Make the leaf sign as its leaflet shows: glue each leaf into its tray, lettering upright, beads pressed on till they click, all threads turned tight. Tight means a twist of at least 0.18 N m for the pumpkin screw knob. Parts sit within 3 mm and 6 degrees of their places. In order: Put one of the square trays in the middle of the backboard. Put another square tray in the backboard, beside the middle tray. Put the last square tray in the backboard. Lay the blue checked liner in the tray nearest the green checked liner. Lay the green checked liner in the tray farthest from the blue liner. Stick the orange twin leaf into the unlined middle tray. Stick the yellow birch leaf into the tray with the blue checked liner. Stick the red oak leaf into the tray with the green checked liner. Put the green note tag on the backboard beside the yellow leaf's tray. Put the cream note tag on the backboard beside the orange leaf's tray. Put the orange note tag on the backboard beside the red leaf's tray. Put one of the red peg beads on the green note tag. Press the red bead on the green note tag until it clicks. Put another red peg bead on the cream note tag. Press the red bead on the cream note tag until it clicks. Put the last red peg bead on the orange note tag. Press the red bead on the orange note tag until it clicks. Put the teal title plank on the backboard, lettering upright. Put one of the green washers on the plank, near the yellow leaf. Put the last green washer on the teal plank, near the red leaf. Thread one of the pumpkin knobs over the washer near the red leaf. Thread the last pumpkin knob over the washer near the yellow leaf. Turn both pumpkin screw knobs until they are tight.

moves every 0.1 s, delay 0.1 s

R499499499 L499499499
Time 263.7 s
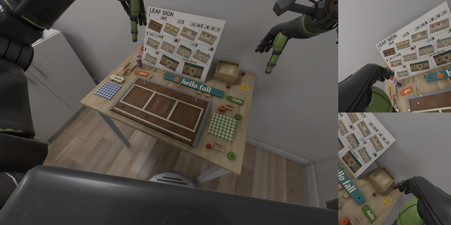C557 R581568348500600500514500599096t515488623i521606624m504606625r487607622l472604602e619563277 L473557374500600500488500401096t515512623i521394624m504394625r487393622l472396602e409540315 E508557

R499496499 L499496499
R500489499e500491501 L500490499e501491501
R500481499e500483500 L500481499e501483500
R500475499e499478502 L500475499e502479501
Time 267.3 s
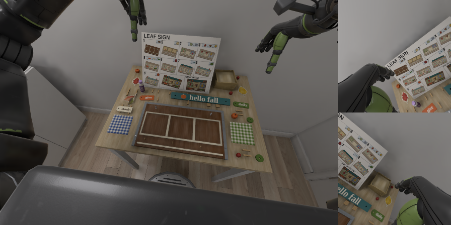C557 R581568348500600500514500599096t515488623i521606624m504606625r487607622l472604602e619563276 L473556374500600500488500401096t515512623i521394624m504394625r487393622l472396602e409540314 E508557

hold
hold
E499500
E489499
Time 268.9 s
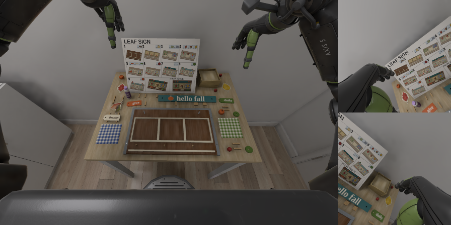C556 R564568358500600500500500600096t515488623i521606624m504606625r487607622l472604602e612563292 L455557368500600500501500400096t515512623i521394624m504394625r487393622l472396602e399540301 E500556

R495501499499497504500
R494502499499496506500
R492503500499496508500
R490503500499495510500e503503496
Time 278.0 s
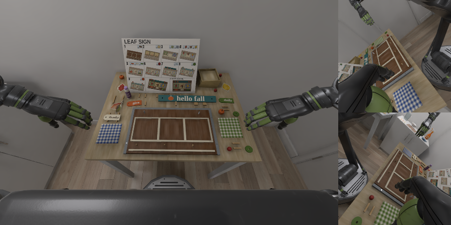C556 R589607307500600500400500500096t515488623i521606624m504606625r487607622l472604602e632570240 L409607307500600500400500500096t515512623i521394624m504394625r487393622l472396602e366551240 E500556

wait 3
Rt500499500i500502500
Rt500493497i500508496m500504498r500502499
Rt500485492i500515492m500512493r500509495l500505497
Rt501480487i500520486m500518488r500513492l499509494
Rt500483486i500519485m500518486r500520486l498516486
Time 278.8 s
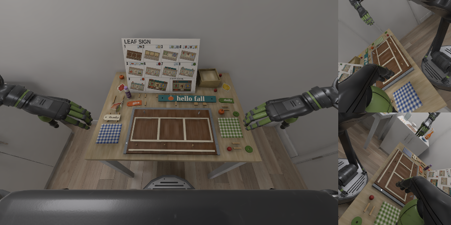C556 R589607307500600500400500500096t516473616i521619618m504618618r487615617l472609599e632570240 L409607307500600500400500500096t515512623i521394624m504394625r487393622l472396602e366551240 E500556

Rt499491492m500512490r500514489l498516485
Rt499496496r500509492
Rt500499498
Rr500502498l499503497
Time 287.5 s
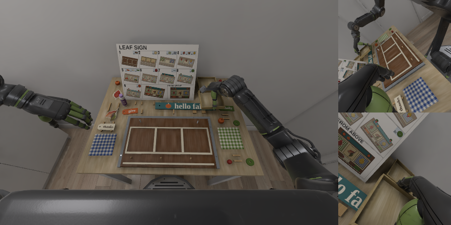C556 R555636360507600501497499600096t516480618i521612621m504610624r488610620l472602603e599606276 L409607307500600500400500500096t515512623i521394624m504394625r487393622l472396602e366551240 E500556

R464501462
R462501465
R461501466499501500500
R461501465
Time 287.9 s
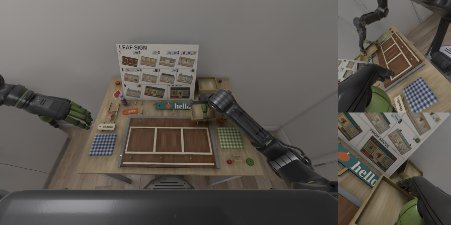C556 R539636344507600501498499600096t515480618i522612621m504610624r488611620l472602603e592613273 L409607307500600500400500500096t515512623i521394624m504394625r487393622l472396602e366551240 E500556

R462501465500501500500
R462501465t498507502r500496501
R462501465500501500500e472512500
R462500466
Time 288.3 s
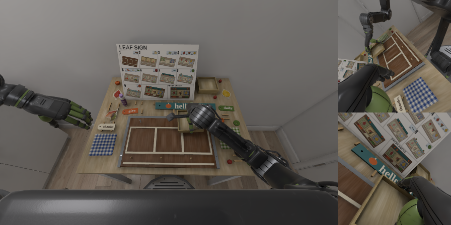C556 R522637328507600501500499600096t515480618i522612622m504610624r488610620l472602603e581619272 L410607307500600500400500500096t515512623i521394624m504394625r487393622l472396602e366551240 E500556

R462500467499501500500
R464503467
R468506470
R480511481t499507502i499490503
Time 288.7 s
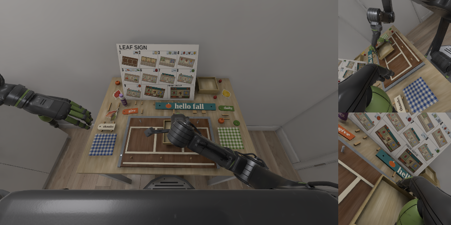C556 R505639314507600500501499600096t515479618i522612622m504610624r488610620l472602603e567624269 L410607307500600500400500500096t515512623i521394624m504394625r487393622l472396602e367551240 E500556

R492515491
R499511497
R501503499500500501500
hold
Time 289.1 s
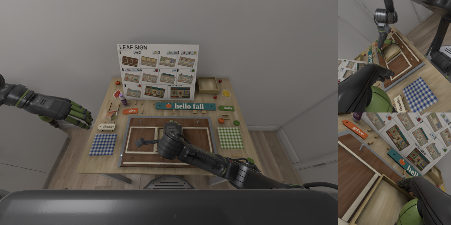C556 R501644311507600500501500600096t515479618i521611621m504610624r488610620l472602603e566625267 L410607307500600500400500500096t515512623i521394624m504394625r487393622l472396602e367551240 E500556

hold
R499498502503500505500
R498498503506500510500
R500500502505499508500
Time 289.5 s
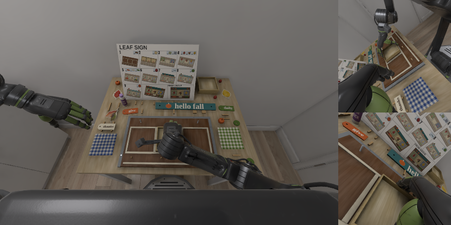C556 R501643311502600503501497600096t515479618i521611621m504610624r488610620l472602603e569626265 L410607307500600500400500500096t515512623i521394624m504394625r487393622l472396602e367551240 E500556

R501503500502499504500e509499498
R502502498501500502500
R503501497
R503501498499500499500
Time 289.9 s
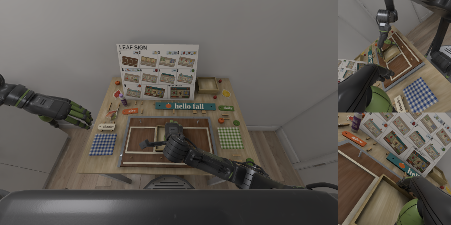C556 R500644312496600507501493600096t515479618i521611621m504610624r488610620l472602603e572625264 L410607307500600500400500500096t515512623i521394624m504394625r487393622l472396602e367551240 E500556

R502501499498500498500
R501501499498500498500
R500502499498500498500
R500502500497500498500i499491503r499495502
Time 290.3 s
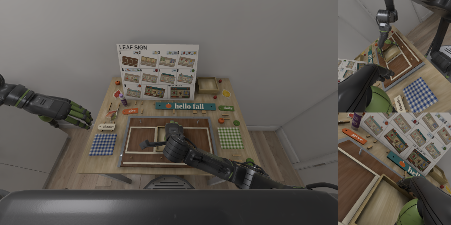C556 R501646311499600504501496600096t515479618i521611621m504610624r488610620l472602603e571625264 L410607307500600500400500500096t515512623i521394624m504394625r487393622l472396602e367551240 E500556

R501502500497500498500
hold
hold
Rt502505502i499494503m500495502r500496501
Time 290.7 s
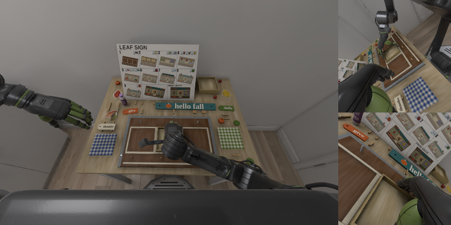C556 R501646311501600501500499600096t515479618i521611621m504610624r487610620l472602603e570625265 L410607307500600500400500500096t515512623i521394624m504394625r487393622l472396602e367551240 E500556

Rt499502501i500498501m500498501r500499500
Rt499499499i500500499m500501499r500501499l500501499
Rt499497498i500502498m500503497r500503498l500503498
Rt500495497i500506496m500505496r500505497l500506497
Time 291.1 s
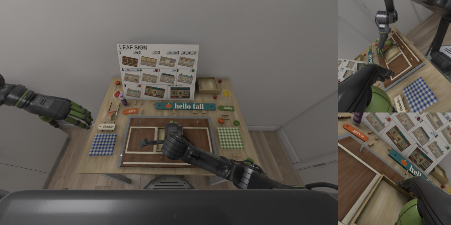C556 R501646312501600502500498600096t515477617i521613621m504612623r487611619l472603602e570625265 L410607307500600500400500500096t515512623i521394624m504394625r487393622l472396602e367551240 E500556

Rt499491494i500511490m500512492r500511493l500513491
Rt497494495i500512488m500510493r500510493l499512491
R500499499t500498498i500509492l499509492
Ri500501500
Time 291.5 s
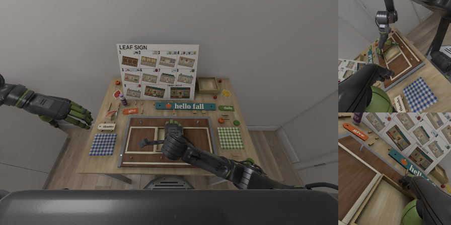C556 R501646311501600501501499600096t514469612i521625610m504623615r487623612l471617593e570625265 L410607307500600500400500500096t515512623i521394624m504394625r487393622l472396602e367551240 E500556

Ri500497503
Rt500501500l500502498
hold
hold
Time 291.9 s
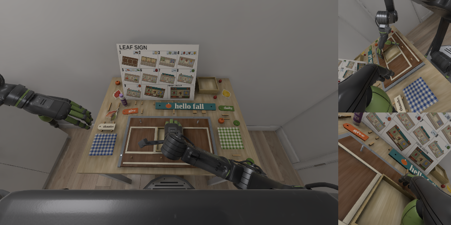C556 R501646311501600501501499600096t515471613i521623613m504623614r487623611l471618591e570625265 L410607307500600500400500500096t515512623i521394624m504394625r487393622l472396602e367551240 E500556

hold
R501498500
R501491500
R504484502
R515485512
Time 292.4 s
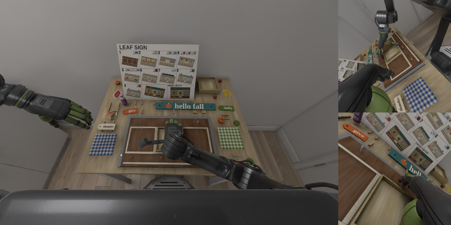C556 R501644311501600501500499600096t515471613i521622613m504623614r487623611l471619591e569625266 L410607307500600500400500500096t515512623i521394624m504394625r487393622l472396602e367551240 E500556

R528490523500501499500
R537494530
R540496533500500499500e532486509
R541497534e532484509
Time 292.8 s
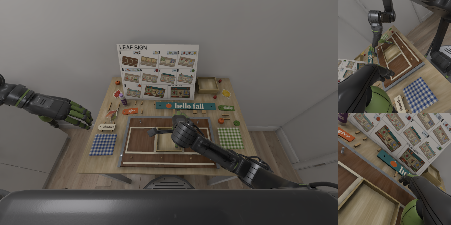C556 R514640322502600501501499600096t515471613i521622613m504623614r487623611l471619591e580621270 L410607307500600500400500500096t515512623i521394624m504394625r487393622l472396602e367551240 E500556

R541497534500500499500
R541497534
R541497534
R541497534501501499500
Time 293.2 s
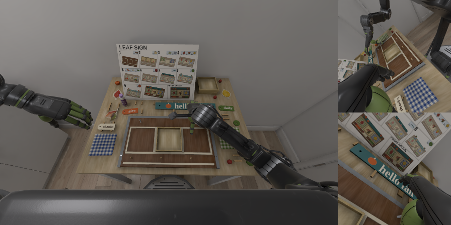C556 R531639338503600500501500600096t515471613i521622613m504623614r487623611l471619591e592614272 L410607307500600500400500500096t515512623i521394624m504394625r487393622l472396602e366551240 E500556

R541497534
R540497534500500499500
R539497536500500499500
R535496539
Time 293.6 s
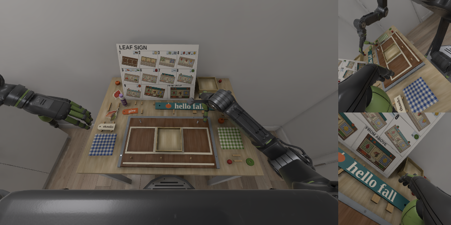C556 R549638353505600500502500600096t515471613i521622613m504623614r487623611l471619591e598608275 L409607307500600500400500500096t515512623i521394624m504394625r487393622l472396602e366551240 E500556

R530496542500500499500
R522496546
R514495549501500499500
R507495551501501499500
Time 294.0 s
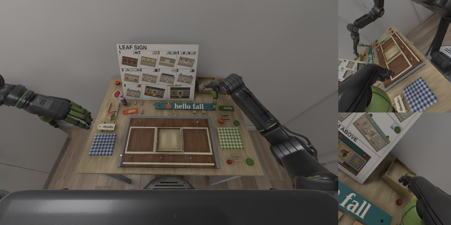C556 R560637373506600499501501600096t515471613i521622613m504623614r487623611l471619591e594602286 L409607307500600500400500500096t515512623i521394624m504394625r487393622l472396602e366551240 E500556

R503495552
R500495551501500498500
R500496546
R500502532
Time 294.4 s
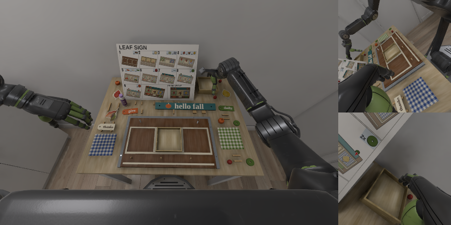C556 R562635396507600499502501600096t515471613i521622613m504623614r487623611l471619591e581592301 L409607307500600500400500500096t515512623i521394624m504394625r487393622l472396602e366551239 E500556

R499507517
R499506506
hold
R501500499
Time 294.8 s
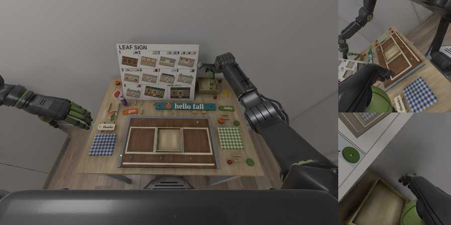C556 R562637403508600499502501600096t515471613i521622613m504623614r487623611l471619591e576589305 L410607307500600500400500500096t515512623i521394624m504394625r487393622l472396602e366550239 E500556

hold
hold
R499505500
R499512500
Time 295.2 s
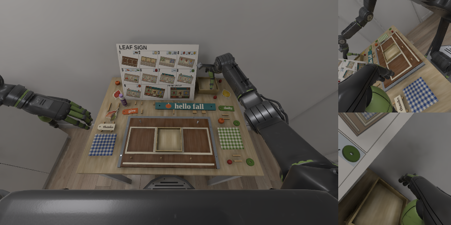C556 R562638403508600500502500600096t515471613i521622613m504623614r487623611l471619591e575590305 L409607307500600500400500500096t515512623i521394624m504394625r487393622l472396602e366551239 E500556

R500514500501499501500
R501514500
R501511499
R500507499
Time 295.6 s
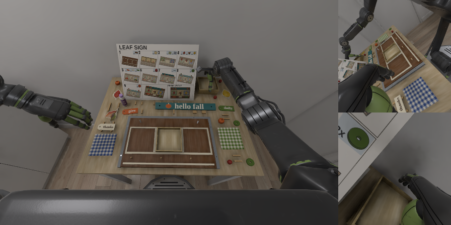C556 R562644404507600500501500600096t515471613i521622613m504623614r487623611l471619591e573591305 L409607307500600500400500500096t515512623i521394624m504394625r487393622l472396602e366551239 E500556

R501503499
hold
hold
hold
Rt500502502i500494505m500494505r500494504l501494505
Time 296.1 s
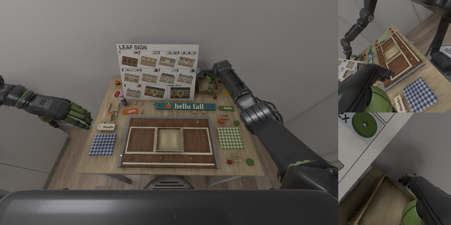C556 R562646404507600501501499600096t515471613i521622613m504623614r487623611l471619591e573591305 L409607307500600500400500500096t515512623i521394624m504394625r487393622l472396602e366551239 E500556

Rt500508505i500488508m500488508r500488508l501488509
Rt500509506i500487509m500487508r500488508l500488509
Rt500508505i500486507m500487506r500489506l499491506
Rt500498500i500499500m500492503r500488503l499495503
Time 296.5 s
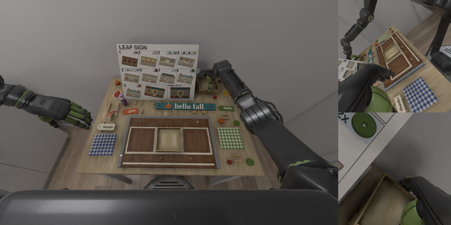C556 R562645404507600501501499600096t515476617i521613621m504610623r487611620l472602603e573591305 L409607307500600500400500500096t515512623i521394624m504394625r487393622l472396602e366551239 E500556

Rt500500499i500495502m500501499r501500500l500502499
Rt500507502i500494502m500502498r500501500l500504498
Rt499512504i500491503
R501499499t499510504i500492502m500498500r500499500
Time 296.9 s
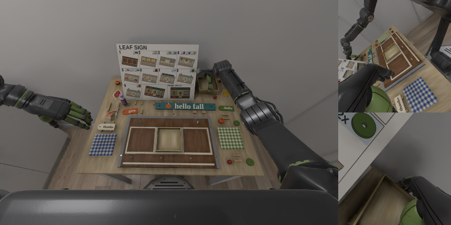C556 R562646404507600501501499600096t515478617i521612621m504611622r487610620l472604603e573591305 L410607307500600500400500500096t515512623i521394624m504394625r487393622l472396602e366551239 E500556

R501495499t499511504i500489504m500495502r500498501l500498501
R500489499t499509503i500488505m500494502l500498501
R501478497i499487505
R501471492t497507502i499486505r501496501e515498497
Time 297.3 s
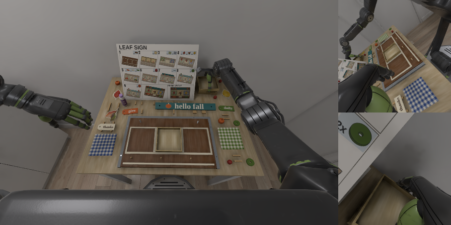C556 R562641403507600500501499600096t516480619i521612621m504610623r487611620l472602604e575591304 L410607307500600500400500500096t515512623i521394624m504394625r487393622l472396602e366551239 E500556

R500477477e525507488
R500488462i500495501m501492501r501494502
R501496452t500508502i500494501m500493502r500498501l500498501
R501499448t502511503i500493501m500493501r500496501
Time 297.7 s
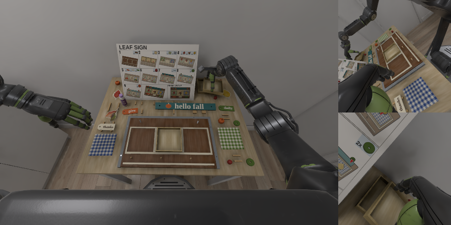C556 R561634389507600501501498600096t514487621i521599626m504603624r488606621l472601604e588597294 L409607307500600500400500500096t515512623i521394624m504394625r487393622l472396602e366550239 E500556

R499500448t502498501i500501500m500497501r499495500l500501500
R498500467t501502502r500495500
Rt500496499i500502499m500499500l500499501
Rt500495498i500501499m500501500r500499500l500501500
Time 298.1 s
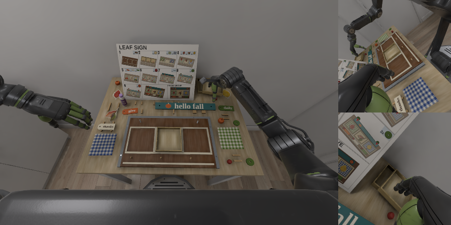C556 R561634376507600501501499600093t515491623i521598626m504599625r488601621l472602604e595601286 L409607307500600500400500500096t515512623i521394624m504394625r487393622l472396602e366551240 E500556

R501499500500500500500t500499501m500501500l500498501
Rt500503502i500502500m500501500
R501499498t500501500i500499501m500499500
Rt500506501i500496501m500497500
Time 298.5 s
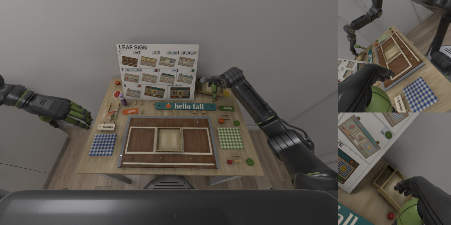C556 R561634375507600501501499600095t515490624i521600626m504600625r488601621l472600605e595601285 L409607307500600500400500500096t515512623i521394624m504394625r487393622l472396602e366551239 E500556

Rt500502501i500501500m499500500l500502499
Rt500500501i500502499m500501500
R501499501t500497500i500507499m500507500r500505500l500503498
R504499508500502501500t500488495i500517492m500516494r500517494l501509494
